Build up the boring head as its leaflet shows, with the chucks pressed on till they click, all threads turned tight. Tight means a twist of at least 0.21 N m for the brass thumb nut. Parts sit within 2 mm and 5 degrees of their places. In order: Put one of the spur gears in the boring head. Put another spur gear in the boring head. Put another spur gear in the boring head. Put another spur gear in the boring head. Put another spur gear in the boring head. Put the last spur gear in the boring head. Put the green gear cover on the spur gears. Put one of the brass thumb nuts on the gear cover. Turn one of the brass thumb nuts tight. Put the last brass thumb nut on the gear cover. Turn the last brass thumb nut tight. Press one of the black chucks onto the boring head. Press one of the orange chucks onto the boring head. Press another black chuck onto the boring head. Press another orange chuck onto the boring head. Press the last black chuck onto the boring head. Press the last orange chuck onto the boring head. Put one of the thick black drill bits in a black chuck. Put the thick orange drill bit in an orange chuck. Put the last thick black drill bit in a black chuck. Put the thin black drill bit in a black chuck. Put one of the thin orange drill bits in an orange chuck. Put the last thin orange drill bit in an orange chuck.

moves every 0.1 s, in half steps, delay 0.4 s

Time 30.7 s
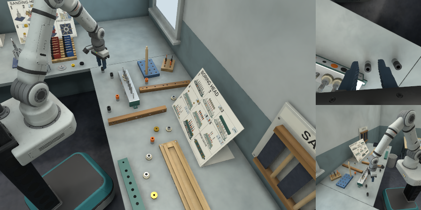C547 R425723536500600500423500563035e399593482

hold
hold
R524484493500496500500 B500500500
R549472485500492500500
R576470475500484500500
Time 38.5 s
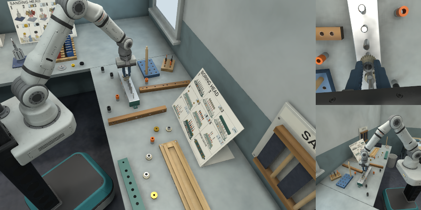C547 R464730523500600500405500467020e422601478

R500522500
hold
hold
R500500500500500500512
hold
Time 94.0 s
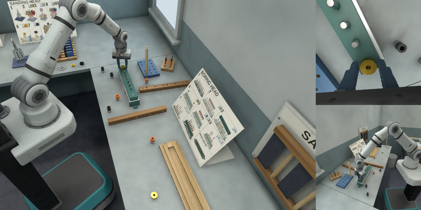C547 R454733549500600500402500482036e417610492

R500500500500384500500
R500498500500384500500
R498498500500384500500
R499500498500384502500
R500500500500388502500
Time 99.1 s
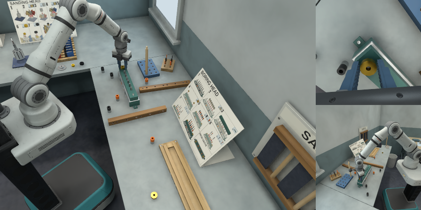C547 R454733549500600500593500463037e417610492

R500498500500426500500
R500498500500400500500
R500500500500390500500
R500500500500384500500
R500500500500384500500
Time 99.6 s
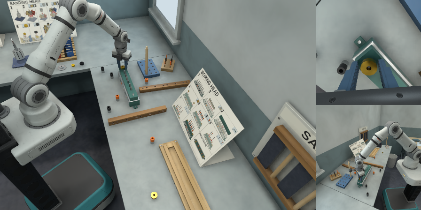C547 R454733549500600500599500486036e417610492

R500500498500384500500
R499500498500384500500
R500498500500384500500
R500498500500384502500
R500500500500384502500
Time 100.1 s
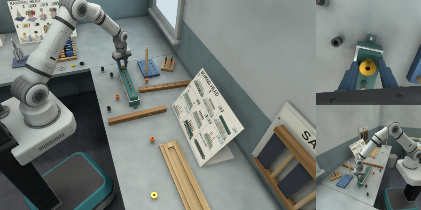C547 R454733549500600500565500576036e417610492

R500500500500384500500
R500500500500384500500
R500498500500382500500
R500500500500382502500
R500500500500384500500
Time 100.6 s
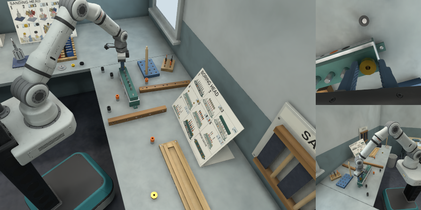C547 R454733549500600500470500595036e417610492

R500500500500384500500
R498498500500384500500
R500500500500384500500
R500500500500384500500
R500500498500384502500
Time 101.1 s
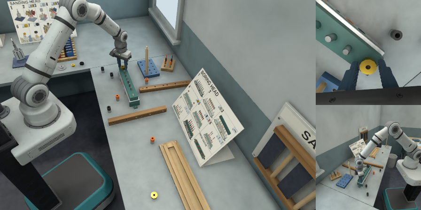C547 R454733549500600500403500523036e417610492

R500498498500384502500
R500500500500384500500
R500500500502384500500
R498500500502384500500
R500498500500384500500
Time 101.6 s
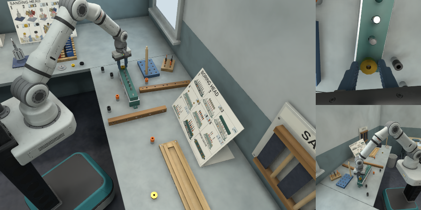C547 R454733549500600500437500422036e417610492

R500498500500384500500
R500500500500388500500
R500500498500404500500
R500500500500426500500
R498500500500458500500
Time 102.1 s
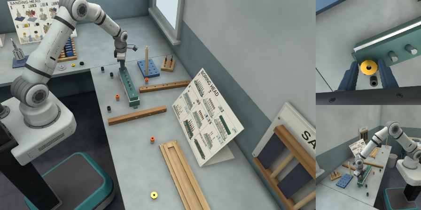C547 R454733549500600500523500403036e417610492

R500500500500484500500
hold
R500498500500500500464
hold
hold
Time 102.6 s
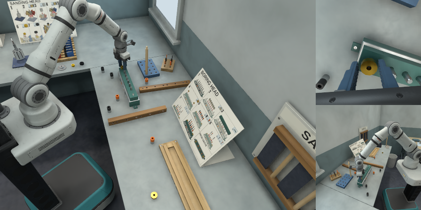C547 R454733549500600500571500429036e417610492

hold
hold
hold
R498500501500538500500
R498500501500576500500
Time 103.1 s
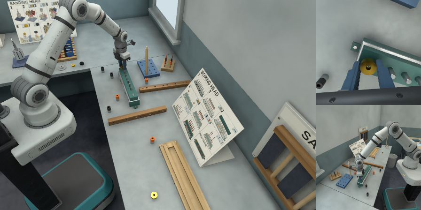C547 R454733549500600500571500429028e417610492

R498500501500602500500
R498500501500612500500
R498500501500618500500
R498500501500618500500
R498500501500618500500
R500500502500618500500
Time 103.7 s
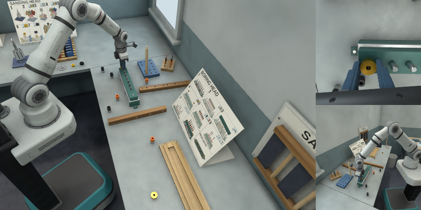C547 R454733549500600500526500403028e417610492

R500500502500618500500
R500500502500618500500
R500500502500618500500
R500500502500618498500
R500500502500618500500
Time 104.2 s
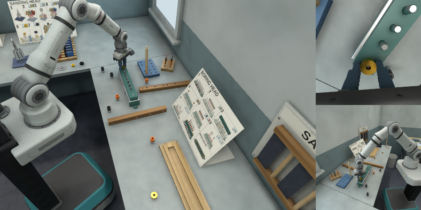C547 R454733549500600500424500435027e417610492

R500500502498618500500
R500498502498616500500
R500498502500616500500
R500498502500618498500
R500498502500618498500
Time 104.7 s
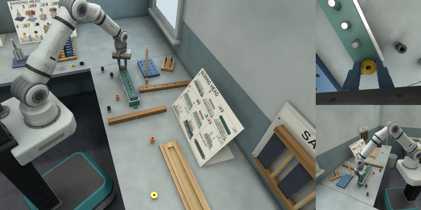C547 R454733549500600500402500522027e417610492

R500498502498618500500
R500498502498618500500
R500498502498618500500
R500498502498616500500
R500498502498616500500
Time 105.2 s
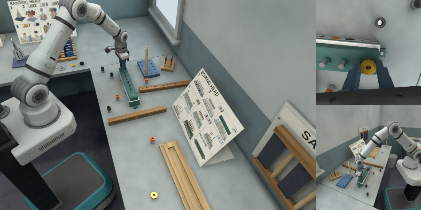C547 R454733549500600500468500595027e417610492

R500498502498618500500
R500498502500618500500
R500498502500618500500
R500498502500616500500
R500498502500612500500
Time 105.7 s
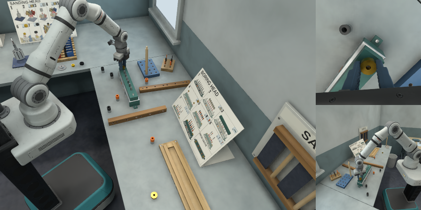C547 R454733549500600500571500570027e417610492

R500498502498596500500
R500498502498576500510
R500498502500544500509
hold
hold
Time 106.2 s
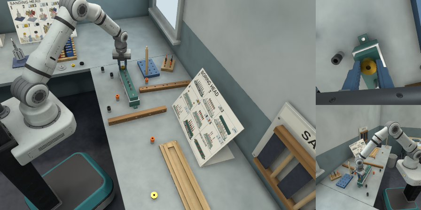C547 R454733549500600500599500488027e417610492

R500500500498494500500
R500500500500464500500
R500500500500428500500
R500498498500400500500
R500498498500388500500
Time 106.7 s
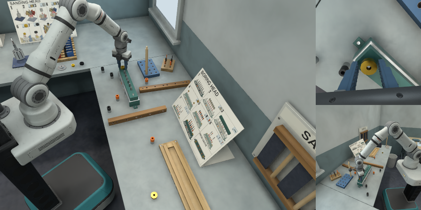C547 R454733549500600500593501463036e417610492

R500500500500384500500
R500500500500384500500
R498500500500384500500
R498498500500384502500
R500498500500384502500
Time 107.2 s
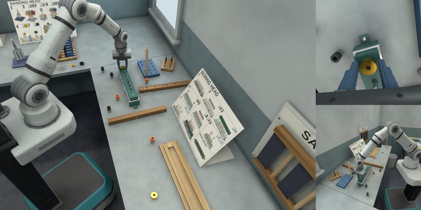C547 R454733549500600500594500535036e417610492

R502500500502384500500
R500500500502384500500
R499500498500384500500
R500500500500384500500
R500500500500384500500
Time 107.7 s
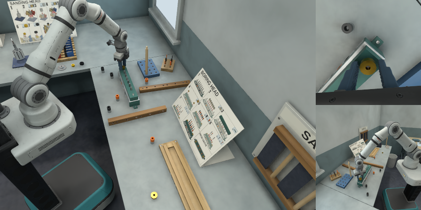C547 R454733549500600500520500598036e417610492

R500500500500384500500
R500500500500384500500
R500500500500384500500
R500498500500384500500
R500498498500384500500
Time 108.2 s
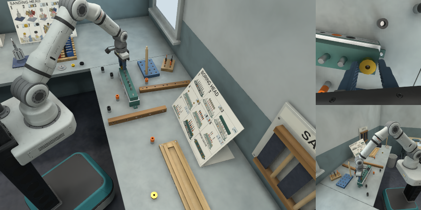C547 R454733549500600500427500568036e417610492

R500498500500384500500
R500500500500382500500
R500500500500382500500
R498500500500384500500
R500500500500384500500
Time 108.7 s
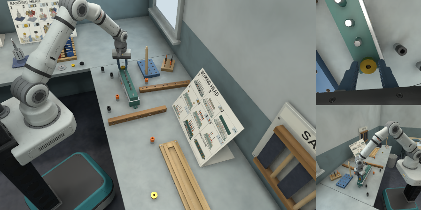C547 R454733549500600500404500473036e417610492

R500500500500384500500
R500500500500384500500
R500498498500386500500
R500498500500388500500
R500500500500404500500
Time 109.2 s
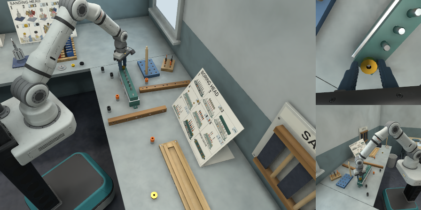C547 R454733549500600500473500404036e417610492

R498500500500426500500
R498500500500458500500
hold
hold
R500500500500500500464
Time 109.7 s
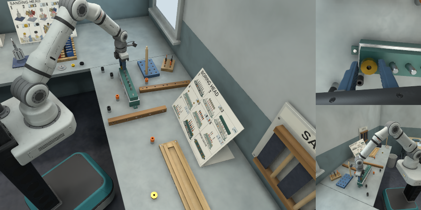C547 R454733549500600500561500421036e417610492

hold
hold
hold
hold
hold
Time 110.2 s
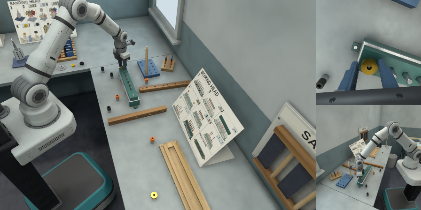C547 R454733549500600500571500429034e417610492

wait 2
R500500502502538500500
R500500502502576500500
R500500502500602500500
R498498501500612500500
R498498501500616500500
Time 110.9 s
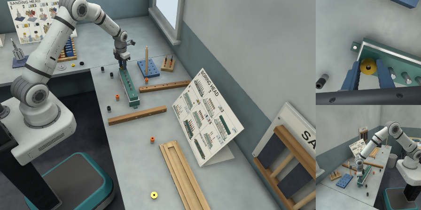C547 R454733549500600500565500424029e417610492

R498498501500618500500
R498498501500618500500
R500498502500618500500
R500498502500618500500
R500498502500618498500
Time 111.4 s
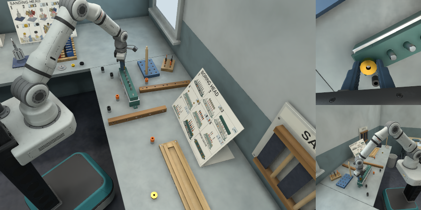C547 R454733549500600500465500406029e417610492

R500498502500618498500
R500498502500618500500
R500498502500618500500
R500498502500618500500
R500498502500618498500
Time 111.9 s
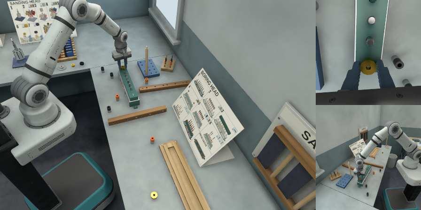C547 R454733549500600500404500471029e417610492

R500498502500618498500
R500498502500616498500
R500498502500618500500
R500498502500618500500
R500498502498618500500
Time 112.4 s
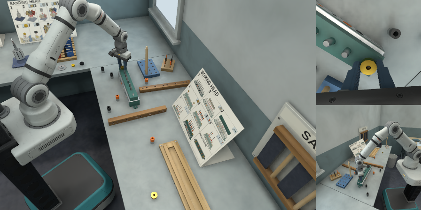C547 R454733549500600500426500567029e417610492

R500498502498618500500
R500498502498618500500
R500498502498618500500
R500498502498616500500
R500498502500616500500
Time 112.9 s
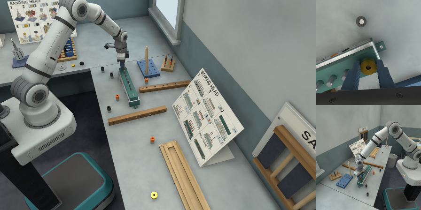C547 R454733549500600500518500598029e417610492

R500498500500618500500
R500498500500618500500
R500498500500612500500
R500498500500596500500
R500496500498574500510
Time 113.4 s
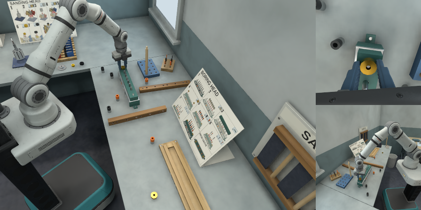C547 R454734549500600500593500536029e417610492

R500496500498542500507
R498498500500516500500
hold
R500500500500494500500
R500500500500462500500
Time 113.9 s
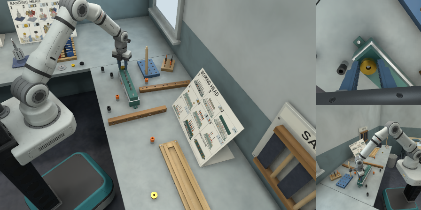C547 R454733549500600500593500464037e417610492

R500500500500426500500
R500500500500400500500
R500500500500390500500
R500500500500386500500
R500500500500384500500
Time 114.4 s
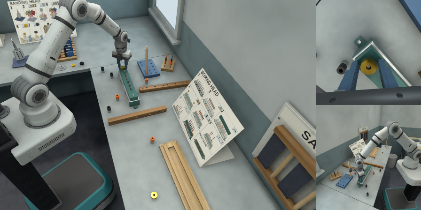C547 R454733549500600500599500487036e417610492

R500498500500384500500
R500498500500384502500
R500498500500384502500
R500500498500384500500
R499500498502384500500
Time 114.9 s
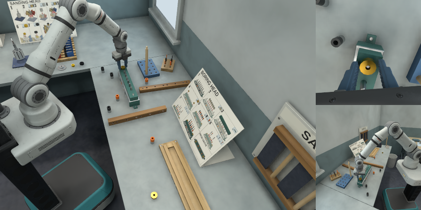C547 R454733549500600500565500576036e417610492

R498500500500382500500
R500500500500384500500
R500500500500384500500
R500500500500384502500
R500498500500384500500
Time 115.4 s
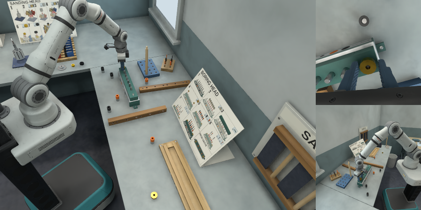C547 R454733549500600500469500595036e417610492

R500500500500384500500
R500498500500384500500
R500500500500384500500
R500500500500384500500
R500500498500382500500
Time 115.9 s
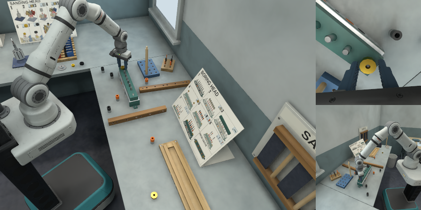C547 R454733549500600500403500524036e417610492

R500500500500382500500
R500500500500384500500
R498500500500384500500
R500498500500384500500
R500498500500384500500
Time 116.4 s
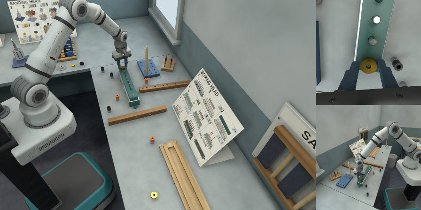C547 R454733549500600500430500429036e417610492

R500500500500386500500
R500500498500388502500
R500500500500404502500
R500498500500426500500
R498500500502458500500
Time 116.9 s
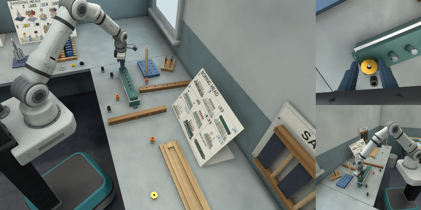C547 R454733549500600500523500403036e417610492

R500498500502484500500
hold
R500500500500500500464
hold
hold
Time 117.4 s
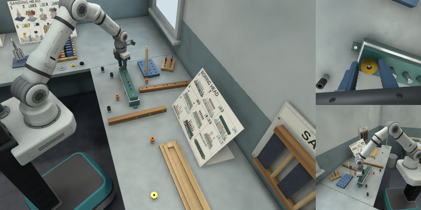C547 R454733549500600500570500429036e417610492

hold
hold
hold
hold
hold
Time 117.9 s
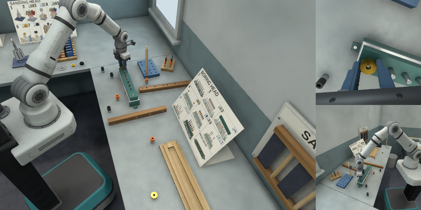C547 R454733549500600500571500429028e417610492

R500500502500538500500
R500500502500576500500
R500500502500604500500
R500500502498612500500
R498498501498618500500
R500498502500618500500
R500498502500618500500
R500498502500618500500
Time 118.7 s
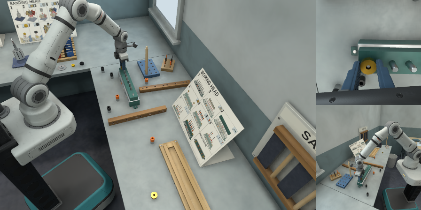C547 R454733549500600500525500403028e417610492

R500498502500618500500
R500498502500620500500
R500498502500620500500
R500498502500618500500
R500498502500618500500
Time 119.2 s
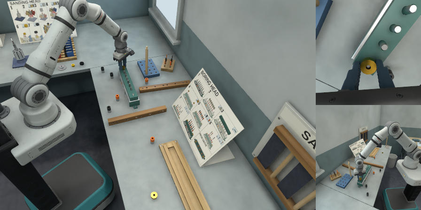C547 R454733549500600500431500428028e417610492

R500498502500618500500
R500498502500620498500
R500498502499620498500
R500498502500618500500
R500498502500618500500
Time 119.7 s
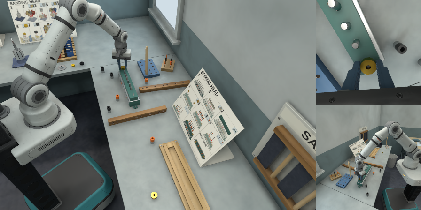C547 R454733549500600500403500522028e417610492

R500498502500618500500
R500498502500618500500
R500498502500618500500
R500498502500616500500
R500498502500600498500
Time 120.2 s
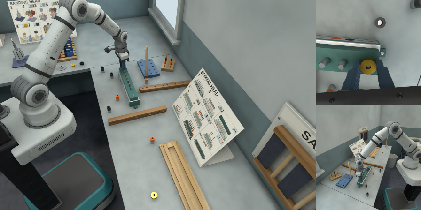C547 R454733549500600500469500595028e417610492

R500498502500578498500
R500498502500546500500
hold
R502498500500506500500
hold
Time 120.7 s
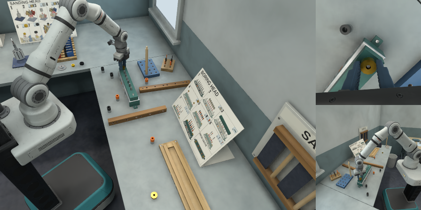C547 R454733549500600500561500579029e417610492

hold
R502498500500504500510
R502498500500504500509
hold
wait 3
R499496498
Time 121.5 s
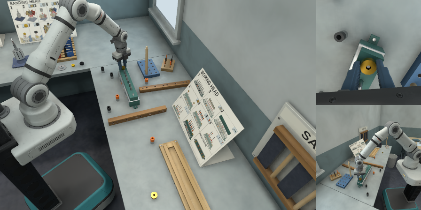C547 R454733549500600500567501574029e417610492

R500470492
R505444479
R515436446500496500500
R525448413500492500500
R531462394500490500500
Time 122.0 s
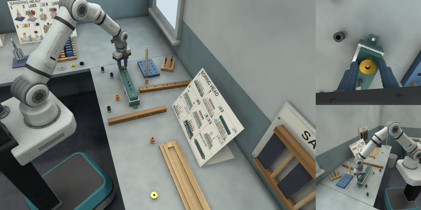C547 R454733549500600500568500573038e416609491

R533474389500490500500
R531484386500490500500
R532490384500490500506
R534494385498488500500
R534496385498488500500
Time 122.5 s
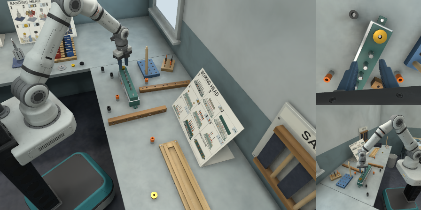C547 R460719528500600500564500577038e416596476

R533498387498490500500
R532500384500490500500
R532502384500490500500
R534506385498488500500
R535506387498488500500
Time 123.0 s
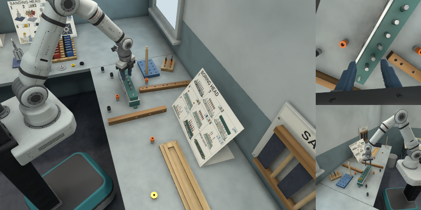C547 R467718501500600500557500582044e418589460

R533506387498490500500
R533508387498490500500
R533510387498490500500
R533510387500488500500
R534510385500490500500
